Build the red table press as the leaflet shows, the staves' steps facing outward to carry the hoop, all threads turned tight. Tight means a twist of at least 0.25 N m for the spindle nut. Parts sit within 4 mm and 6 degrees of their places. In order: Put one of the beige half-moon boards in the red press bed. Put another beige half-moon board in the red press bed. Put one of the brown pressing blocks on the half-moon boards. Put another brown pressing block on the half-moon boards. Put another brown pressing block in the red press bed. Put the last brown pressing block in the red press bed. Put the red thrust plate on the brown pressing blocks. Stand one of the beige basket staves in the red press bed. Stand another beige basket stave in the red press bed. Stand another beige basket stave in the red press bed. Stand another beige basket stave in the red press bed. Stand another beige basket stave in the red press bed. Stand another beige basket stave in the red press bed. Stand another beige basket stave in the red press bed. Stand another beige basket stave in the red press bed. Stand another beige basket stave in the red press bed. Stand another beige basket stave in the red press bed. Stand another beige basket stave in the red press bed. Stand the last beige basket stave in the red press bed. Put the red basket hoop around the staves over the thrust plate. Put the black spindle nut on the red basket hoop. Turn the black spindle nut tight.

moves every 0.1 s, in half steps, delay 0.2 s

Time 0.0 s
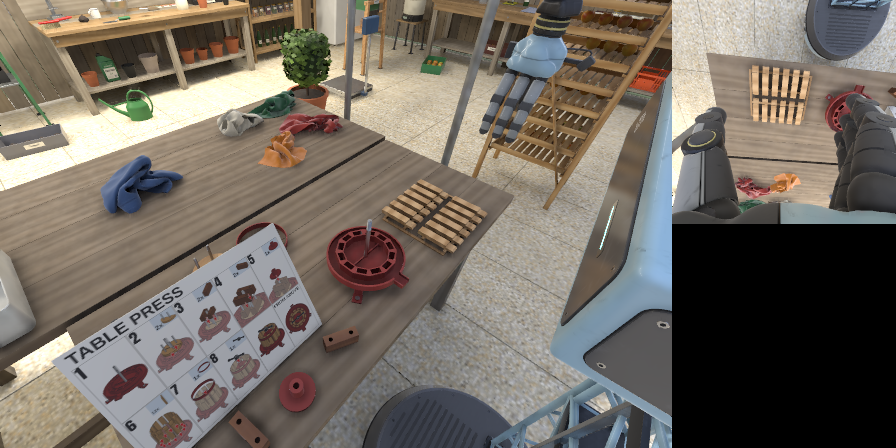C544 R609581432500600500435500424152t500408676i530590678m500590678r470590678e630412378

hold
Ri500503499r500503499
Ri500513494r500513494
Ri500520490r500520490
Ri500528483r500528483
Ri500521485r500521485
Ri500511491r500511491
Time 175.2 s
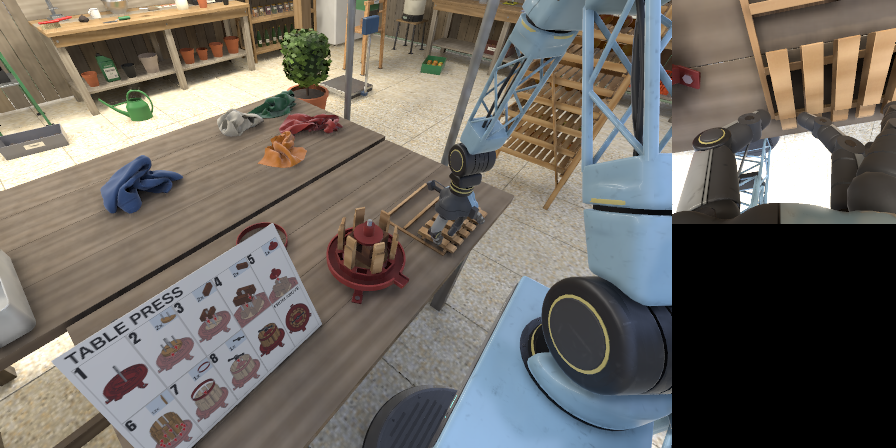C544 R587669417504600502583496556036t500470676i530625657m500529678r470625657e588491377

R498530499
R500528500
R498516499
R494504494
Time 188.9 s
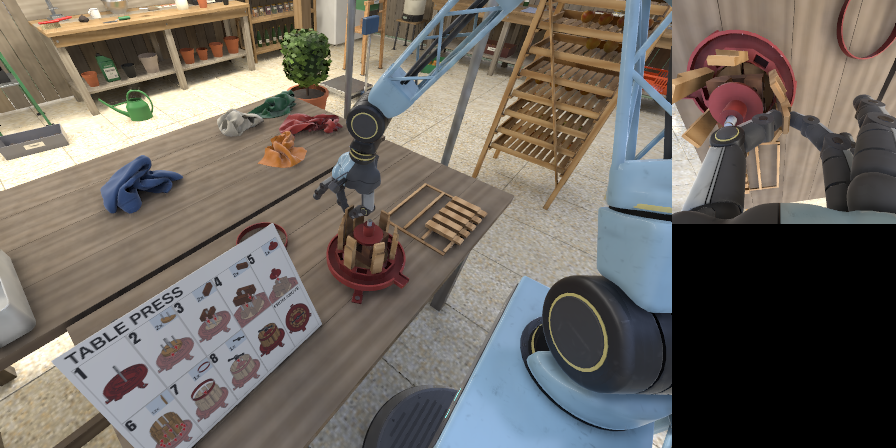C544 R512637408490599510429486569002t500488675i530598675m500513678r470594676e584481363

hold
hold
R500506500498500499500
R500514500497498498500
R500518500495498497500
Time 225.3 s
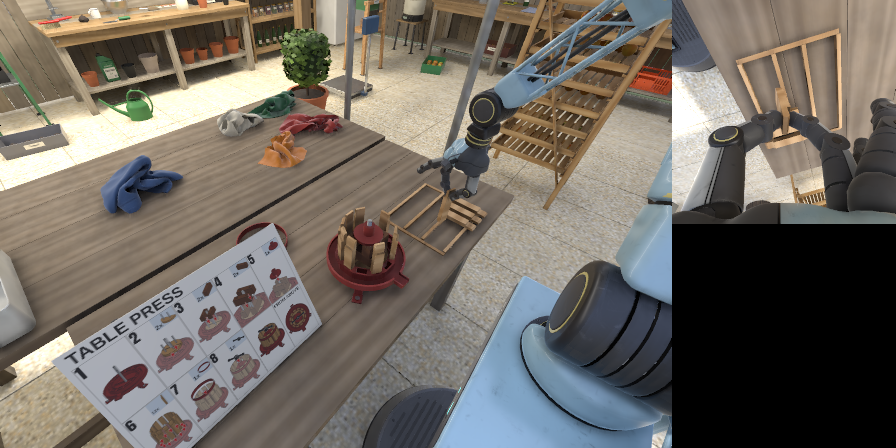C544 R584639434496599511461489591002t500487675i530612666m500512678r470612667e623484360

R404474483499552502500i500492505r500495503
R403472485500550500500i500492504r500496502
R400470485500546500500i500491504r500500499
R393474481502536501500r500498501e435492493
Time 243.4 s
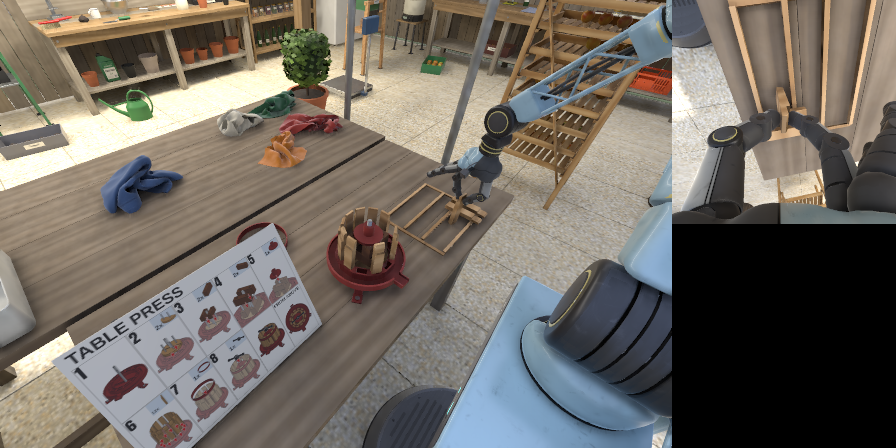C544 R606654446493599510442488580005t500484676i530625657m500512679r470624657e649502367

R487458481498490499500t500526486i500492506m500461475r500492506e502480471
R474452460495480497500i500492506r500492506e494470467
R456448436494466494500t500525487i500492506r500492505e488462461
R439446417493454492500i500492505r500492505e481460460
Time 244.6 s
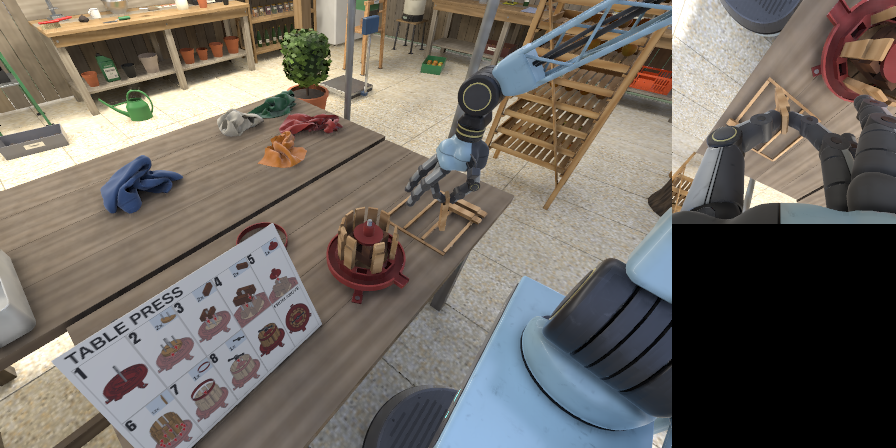C544 R572625408500600501400500494002t500486675i530599675m500511678r470596676e641484347

R437464396497436501500e518500480
R442470391496442503500e520504488
R434482396495446504500e511512513
R423494408494446506500e492516539
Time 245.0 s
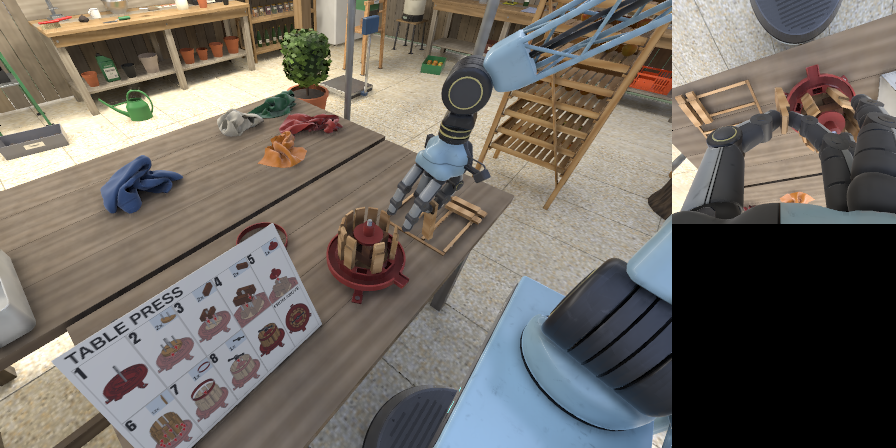C544 R557616386501600501416501445002t500486675i530596676m500511678r470595676e643483342

R421506437493454505500e466510552
R425512462493462505500e455512564
R426516477492466507500e455522576
R431520489493468505500e455530580
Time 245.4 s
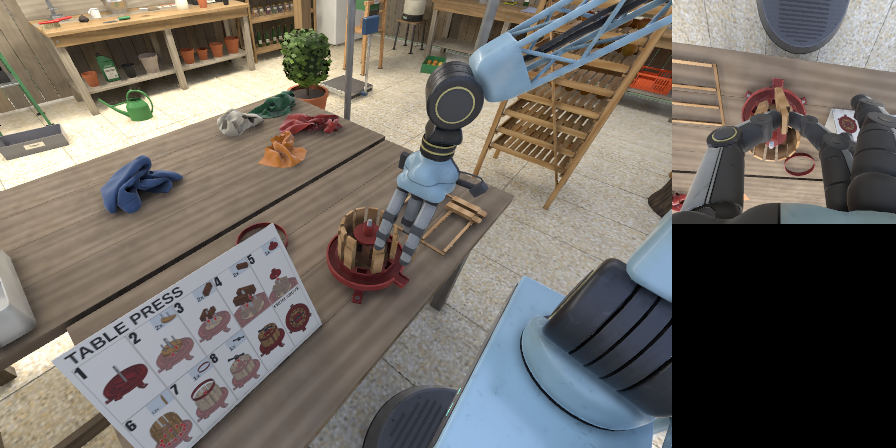C544 R541615369499600498442497419002t500486675i530596676m500511678r470595676e636484352

R436526499494472503500e453534579
R441528503494474503500
R444532510494476503500
R456546521495480504500e449530558
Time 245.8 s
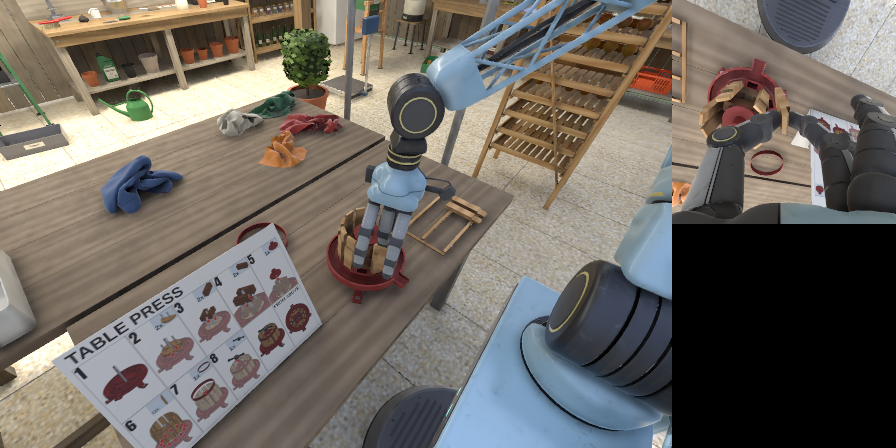C544 R527620367498600492462492408002t500486675i530596676m500511678r470595676e625491369

R471556532498484503500
R487544527499492502500
R501528519
R505514512
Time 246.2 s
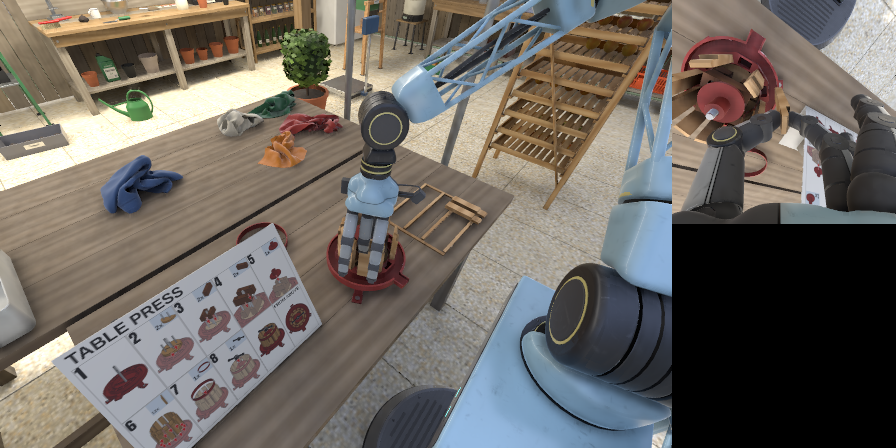C544 R518632373497599488476487404002t500486675i530596676m500511678r470595676e616499381

hold
hold
R500500500
hold
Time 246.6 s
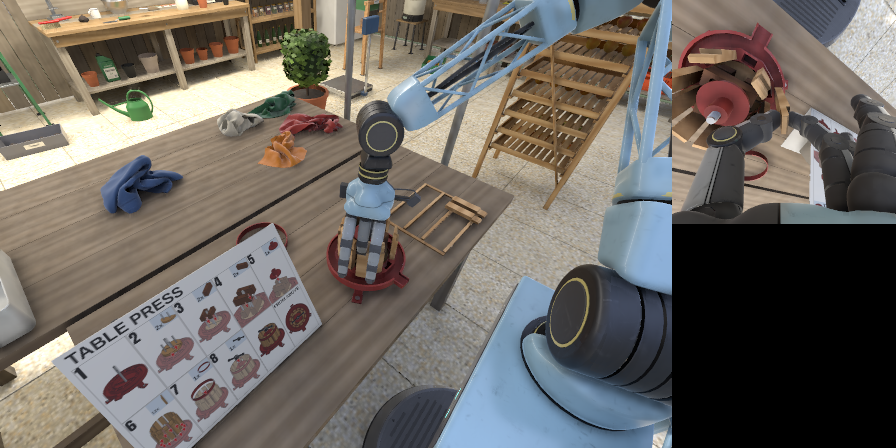C544 R519633374497599488476487404002t500486675i530596676m500511678r470595676e616500382

hold
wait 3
R502500508
R504502514
R505504516497500501500
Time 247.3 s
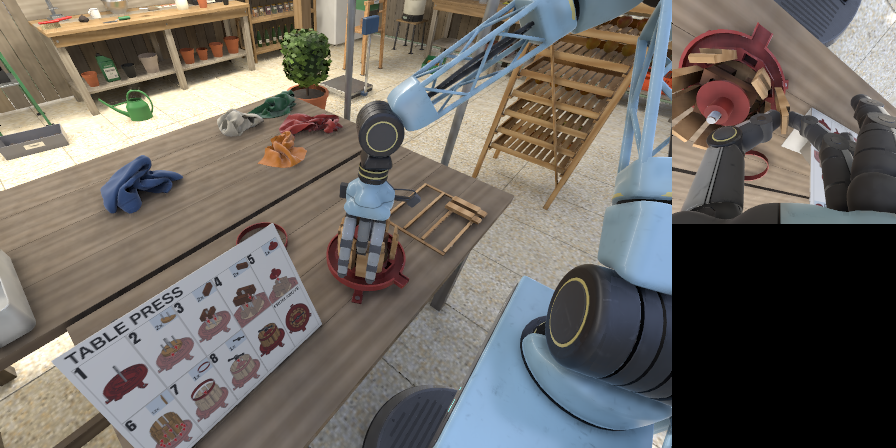C544 R519633375497599488476488404002t500486675i530596676m500511678r470595676e617500382

R505504516
R505502516
R503502511
R502502508499500502500
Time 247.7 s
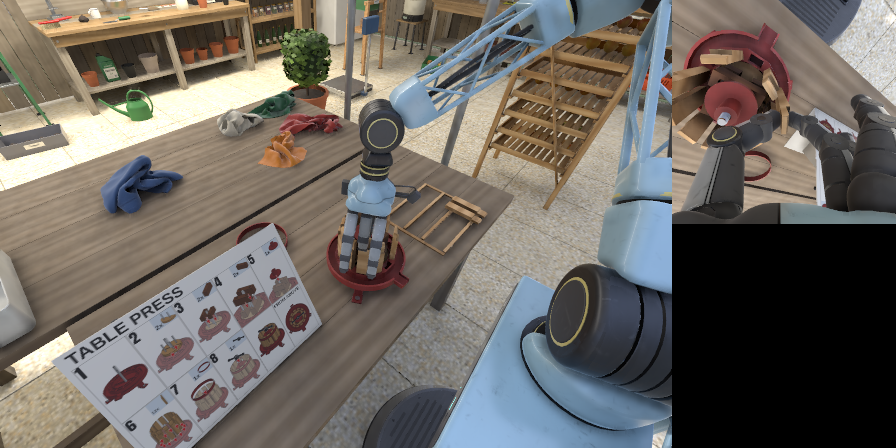C544 R520634378497599487476486404002t500486675i530596676m500511678r470595676e619502384

hold
R501500503
R499502502
R500504500
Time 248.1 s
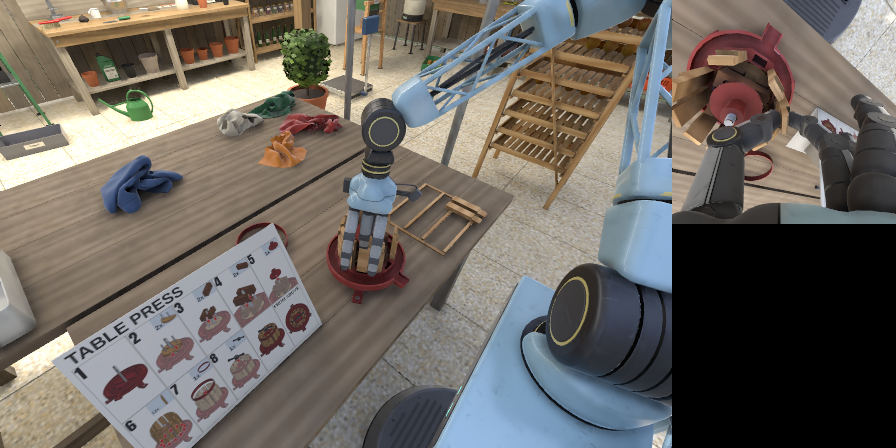C544 R520635380496599486476486404002t500486675i530596676m500511678r470595676e620503384

R500506500
R500506500
R500508500
R501510498
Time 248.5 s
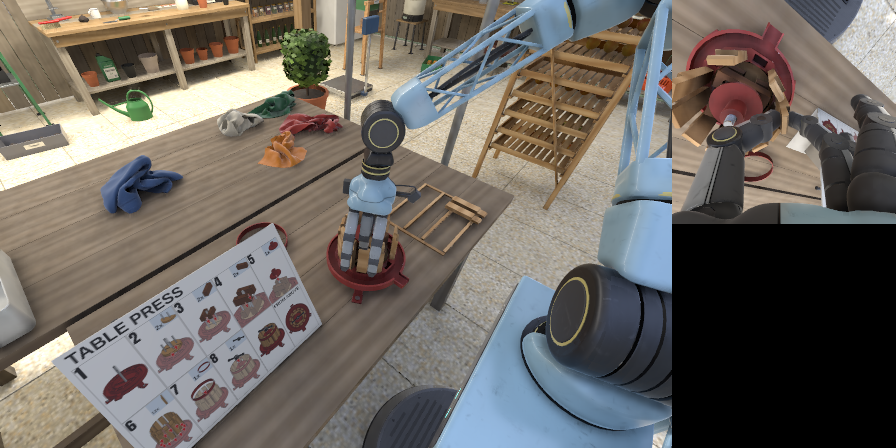C544 R520636380496599486476486404002t500486675i530596676m500511678r470595676e619503385

R500510500
R500506500
hold
hold
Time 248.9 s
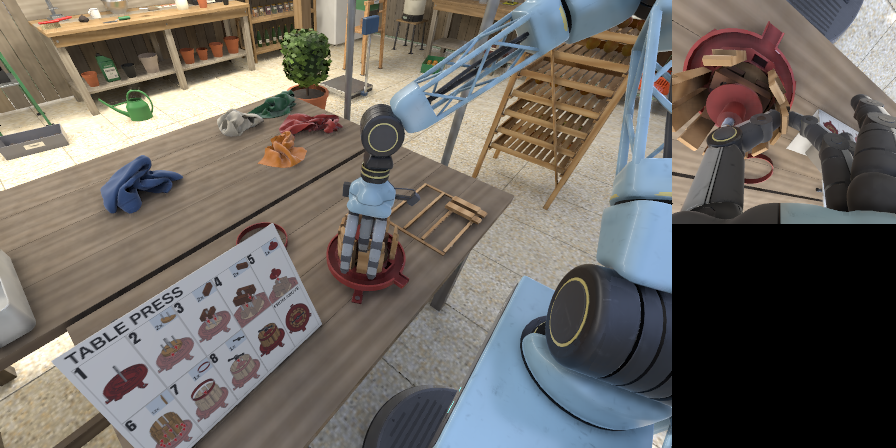C544 R520638380496599486476486404002t500486675i530596676m500511678r470595676e619504386

hold
R498506499503500499500
R498512499504500497500
R498514499506498497500
R501514498508498498500i500499500m500460474
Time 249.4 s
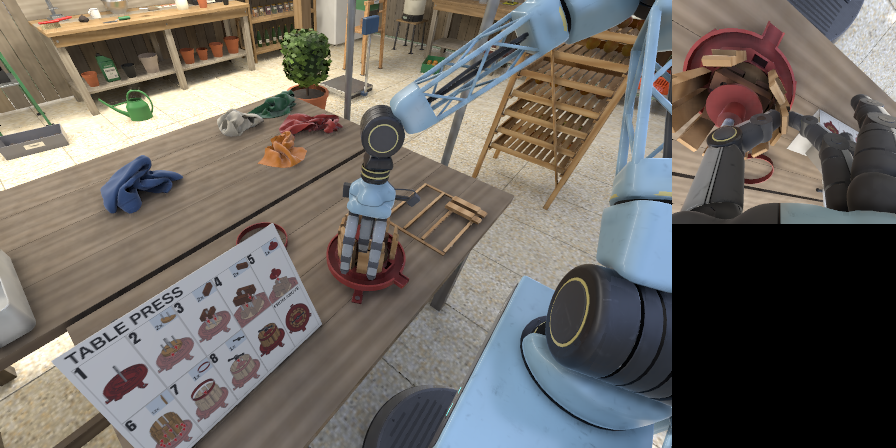C544 R520639380496599487476487404002t500485675i530596676m500511678r470595676e617504386

R501512498
R500510500503500499500
R501506503
hold
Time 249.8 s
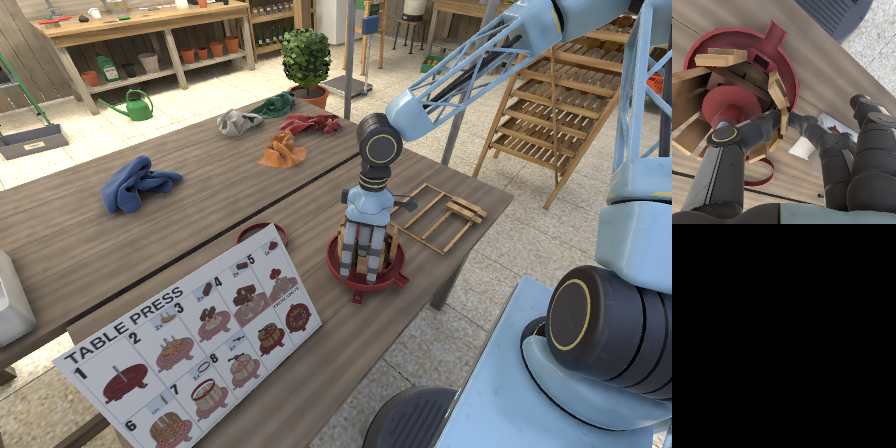C544 R520642379498600491477490403002t500485675i530595676m500511678r470595676e613502386

hold
Rt500513494m500478489
R502500501t500499500m500499500
Rm500501500
hold
Rt500500499
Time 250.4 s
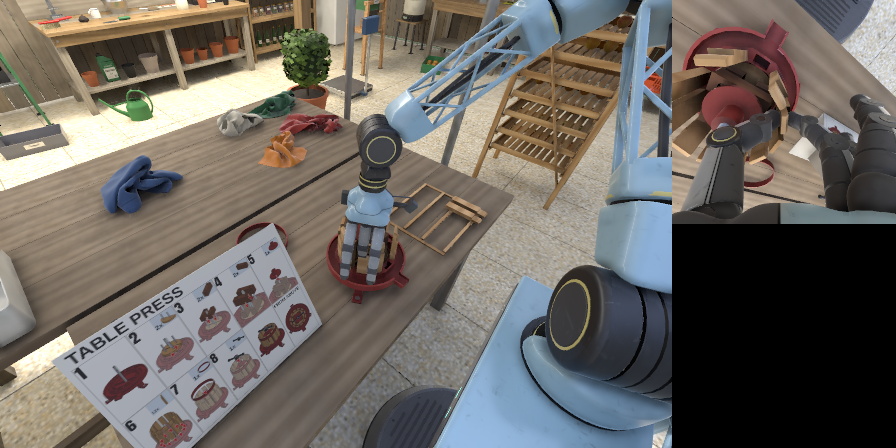C544 R520642379498600491477491403005t500484675i530595676m500512678r470595676e613502385

R500500500t500499500m500501500
R500494500t500495500i500502499m500505500r500502499e504502500
R500484500t500494501i500515492m500507500r500515492e510498494
R500470500i500517491r500517491e512490486
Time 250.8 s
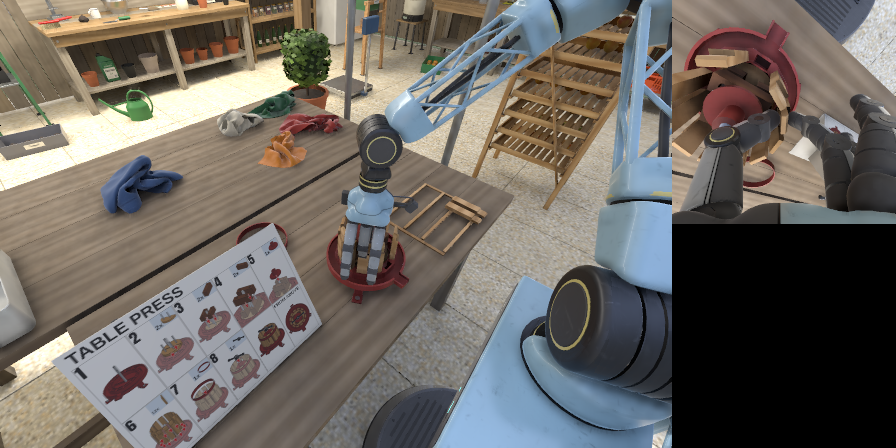C544 R520641379498600491477491403009t500482675i530595676m500514678r470595676e614502385

R498464499t500498500i500516490m500503500r500516490e514486483
R498476499i500515489r500513490
R500492500t500501500i500513490r500511491
Rr500510492
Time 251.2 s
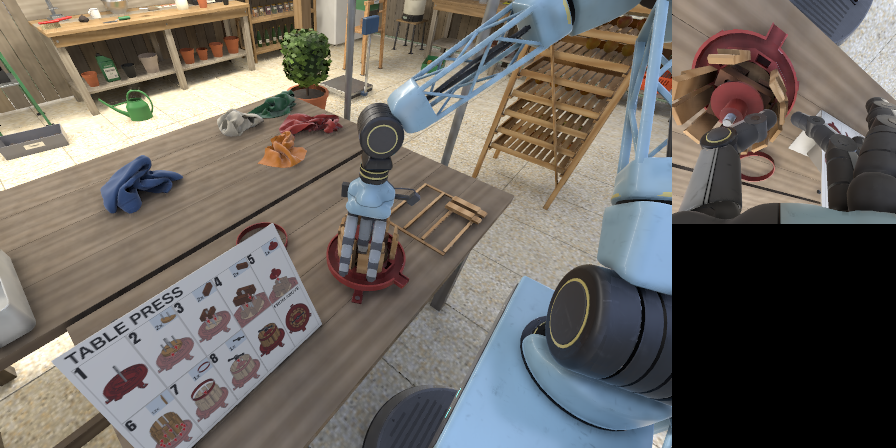C544 R520635379498600491477491403018t500478675i530617663m500520678r470617663e616500382

Ri500505496
R503498499500502500500t500498500m500502500
R511492501500512500500t500494500m500506500
R523482499501526498500t500491500m500508500
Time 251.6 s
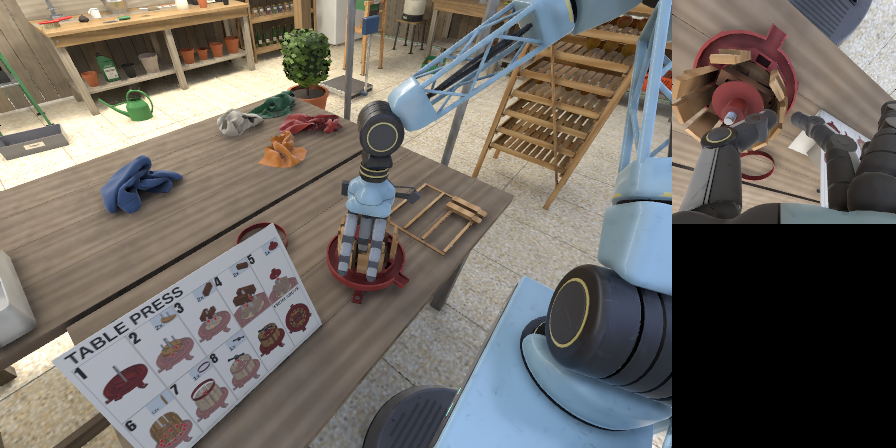C544 R520635379498600491476491403018t500478676i530624658m500520678r470624657e616500382

R543466501504546497500m500507500
R558452503505562498500
R579458515506574497500e531426384
R596474533507584492500e517434388
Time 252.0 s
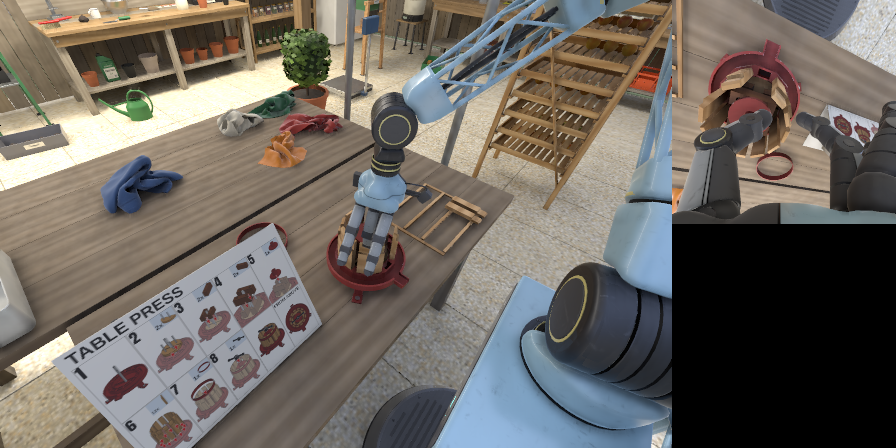C544 R529628380497600495446494416034t500470676i530624657m500528678r470625657e621488367

R603494553504592493500e502450411
R601514566503594495500e494470446
R598528574502594497500
R594536578499596497500
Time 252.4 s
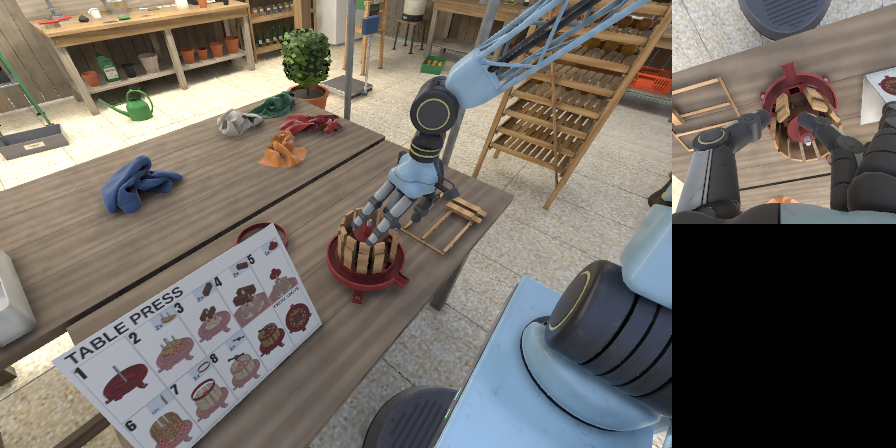C544 R550626390499600500405499469036t500469676i530624657m500529678r470625657e623477348

R589538578501596498500
R585540578501596498500e497514530
R581540576501598498500e500518537
R580540575501598498500e496520539
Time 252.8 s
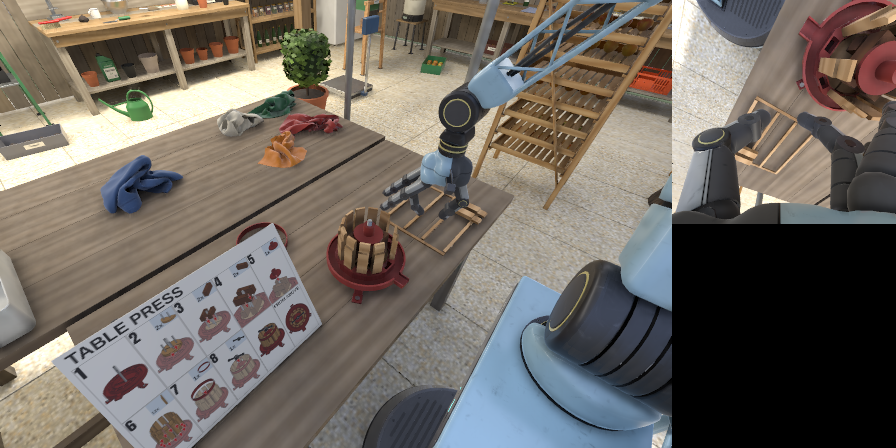C544 R570634407499600499409500541036t500469676i530624657m500529678r470625657e622479351

R574538572503598499500e492520539
R574538569503598499500e492522539
R574540569503596499500e490524542
R575542567504596497500e489526544
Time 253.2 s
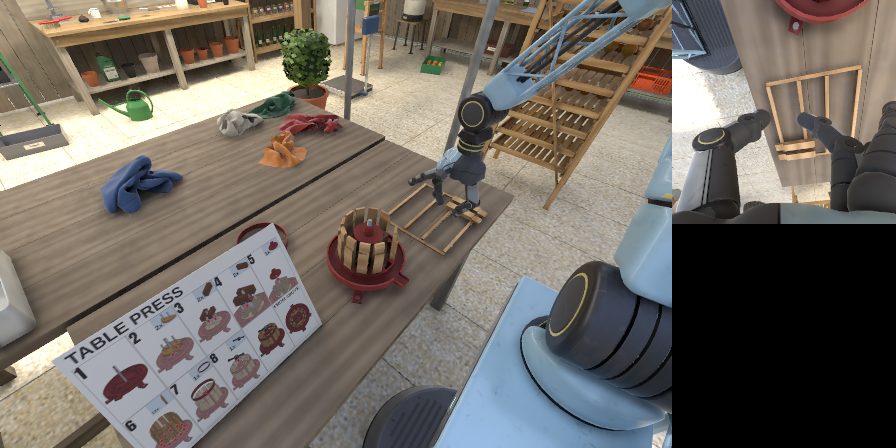C544 R587643423499600500462499593036t500469676i530624657m500529678r470625657e623484359

R576542565504598497500e487530548
R576544565504598497500e483532550
R572548564504594497500e481536554
R570554560505590496500e479542557
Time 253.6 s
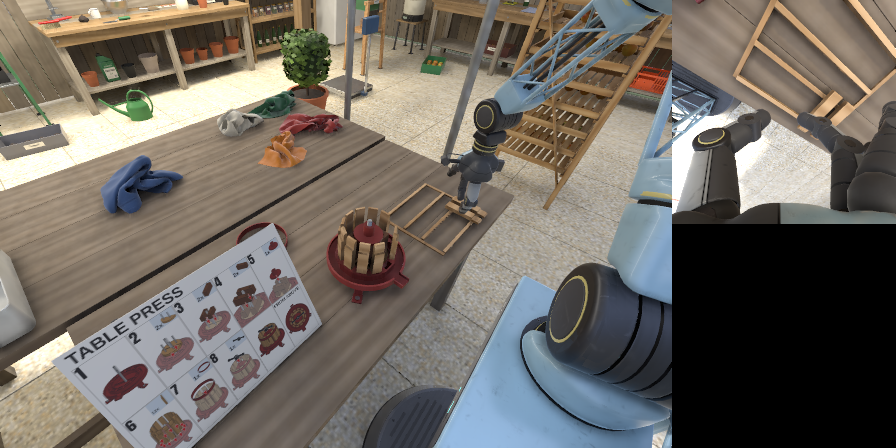C544 R604652438500600502536499593036t500469676i530624657m500529678r470625657e622490369

R558556548503574495500e480542555
R539556533502550497500
R520550518502526497500
R506538506502510497500
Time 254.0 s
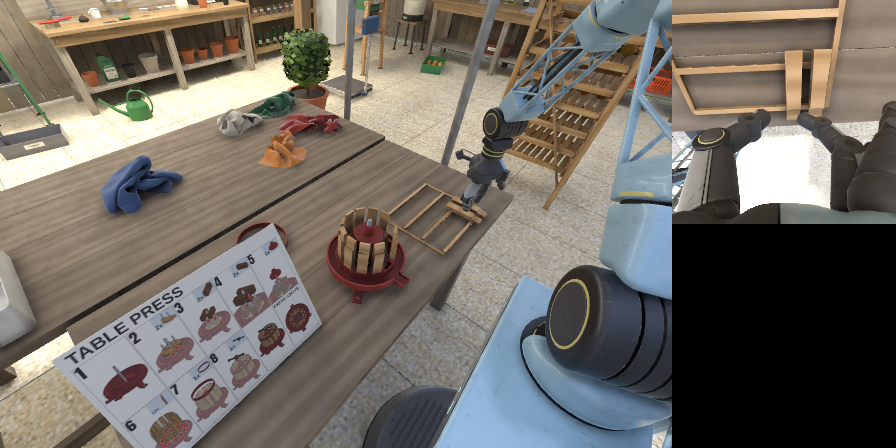C544 R617663449503600502580497560036t500469676i530624657m500529678r470625657e620499381

R497524501
R496512500
R498504499
hold
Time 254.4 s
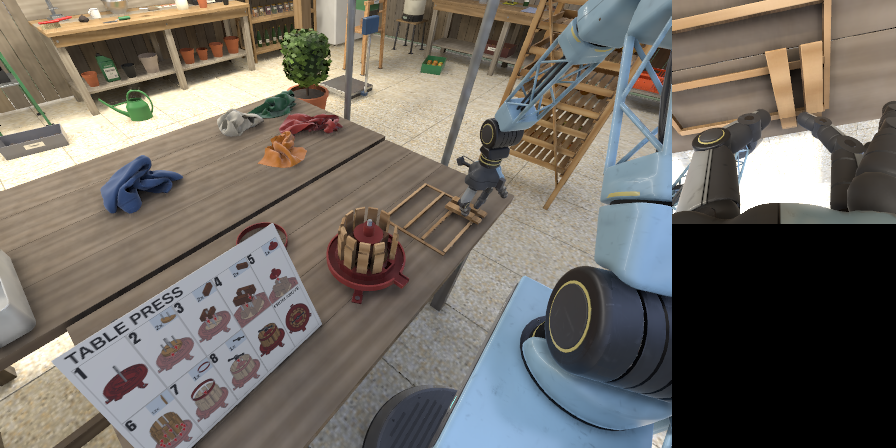C544 R618669449504600502583495556036t500469676i530624657m500529678r470625657e618503385

hold
R500502500
R500514500
R498526499
R498524499
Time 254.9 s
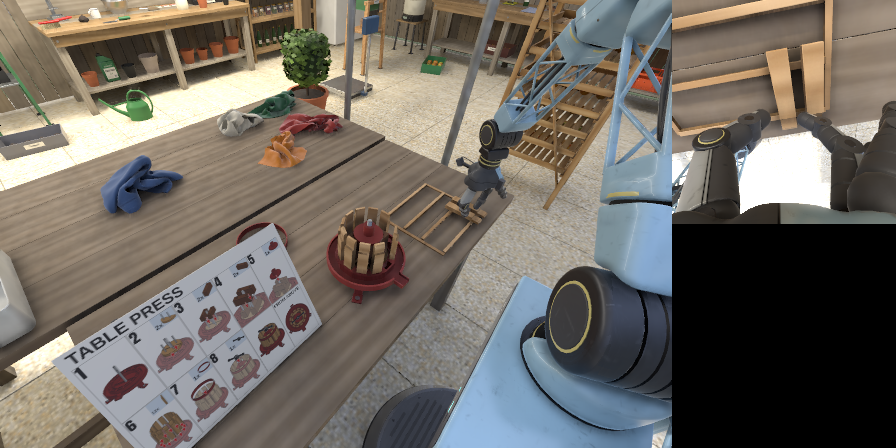C544 R618670449504600503583495556036t500469676i530624657m500529678r470625657e617504386

R498514499
R495506493
R491502488
R488500489
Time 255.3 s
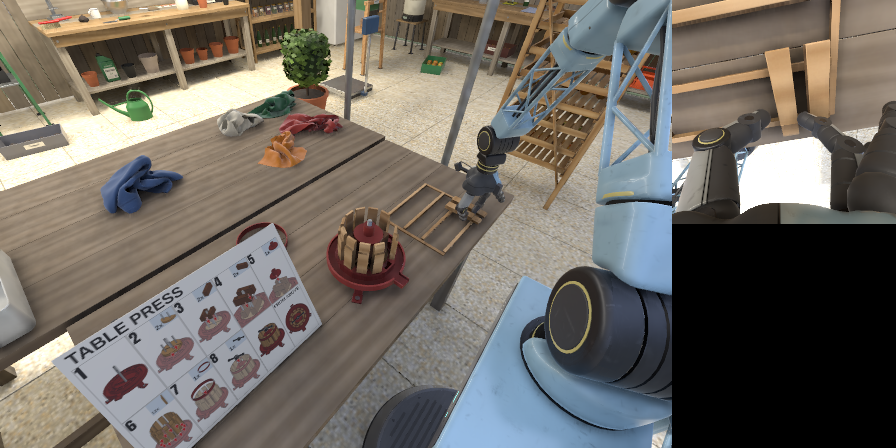C544 R618674449504600503583495556036t500469676i530624657m500529678r470625657e617506388

R490500490
R494504494
R500510500
R502514501
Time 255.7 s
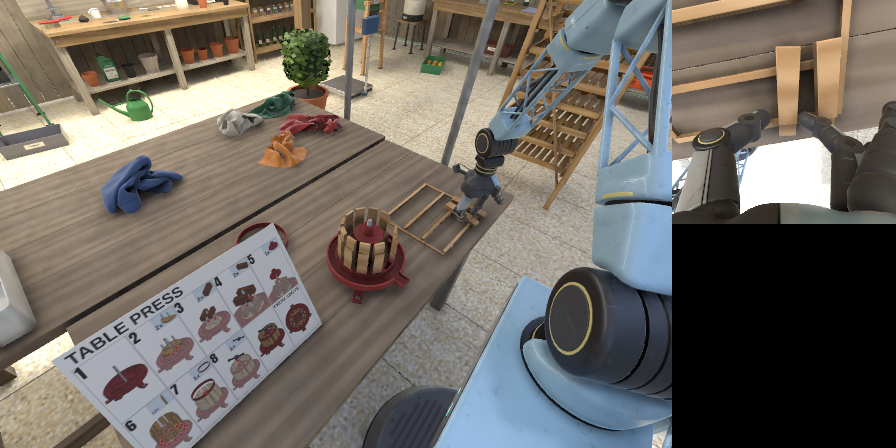C544 R615674447504600503583495556036t500469676i530624657m500529678r470625657e615505387

R502512501
R500506500
R500502500
hold
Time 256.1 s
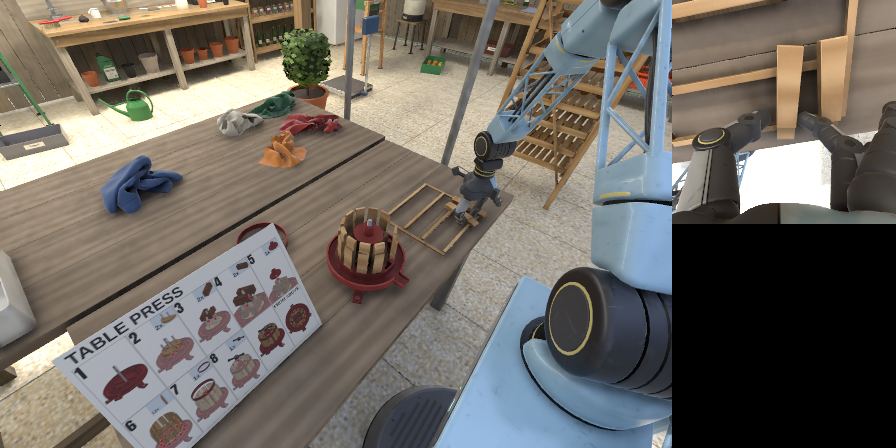C544 R616677447504600502583495556036t500469676i530624657m500529678r470625657e615507389

hold
Rt500503500m500496500
Rt500504500m500495500
Rt500504500m500495500
Rt500504500m500495500
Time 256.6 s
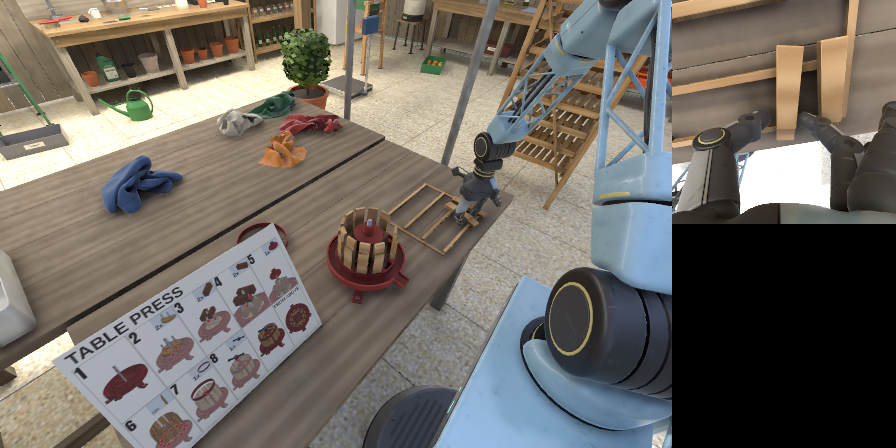C544 R616677447504600503583495556031t500471676i530624657m500526678r470625657e615507389

Rt500504500m500495500
Rt500504500
Rt500500499m500499499r500499501
Rt500499500i500498502m500499499r500498502
R501490503503498504500i500497502r500497502
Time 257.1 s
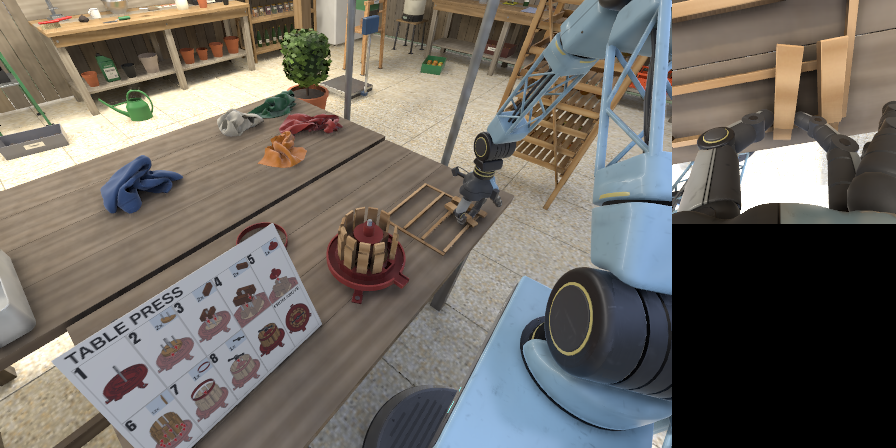C544 R616677447504600503583495556024t500475676i530624657m500522678r470624657e615507389

R502470508509498508500i500497503r500498501
R502452513516498512500t500501500r500499501
R493440517520498514500i500499501r500499501e554462445
R486438520520500514500i500500499e551466446
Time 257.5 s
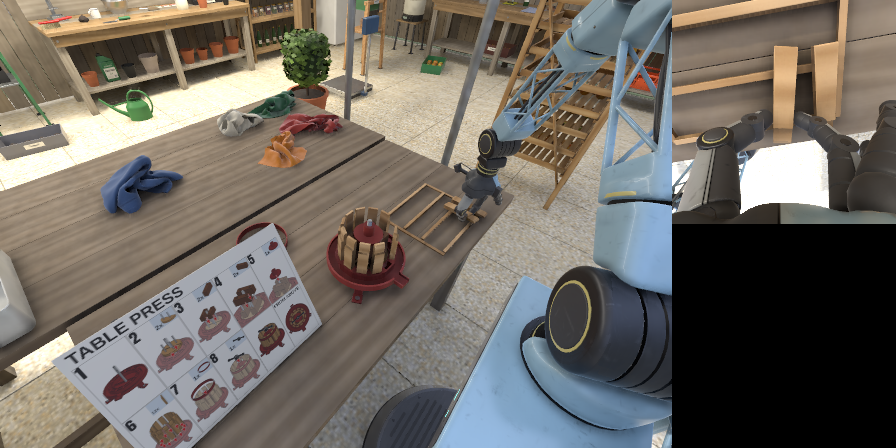C544 R616671449499600509582495557025t500473676i530622659m500522678r470622659e620503384

R484442525518500513500i500501499
R484452525513500510500i500499500
R486464522i500499501
R490476513496500500500
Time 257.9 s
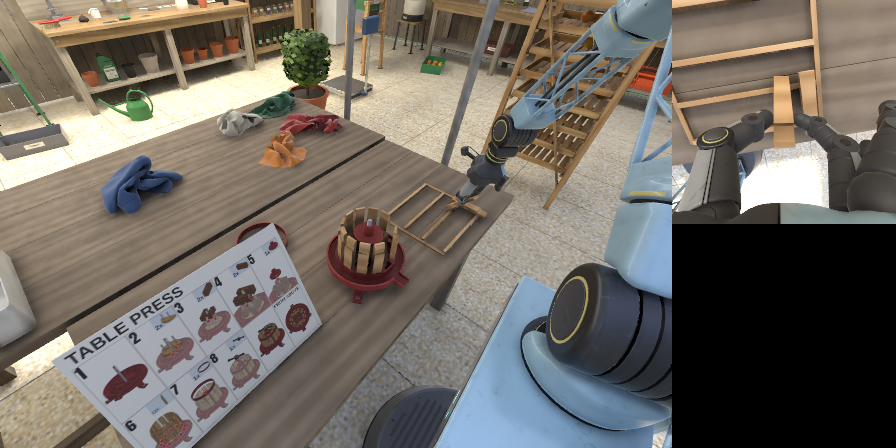C544 R612659454491597522582495557025t500474676i530621660m500522678r470620661e628496374

R496490503484500491500
R501500498477500485500
R501504498474500481500
R501508498479500484500
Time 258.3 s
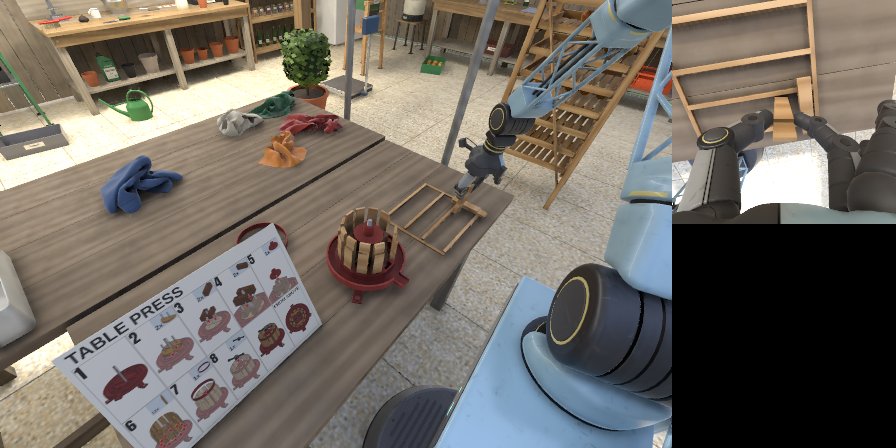C544 R612656455496599512582496557025t500474676i530620661m500522678r470620661e622496376

R501514498489500491500
R503516499
R503514499
R500510500
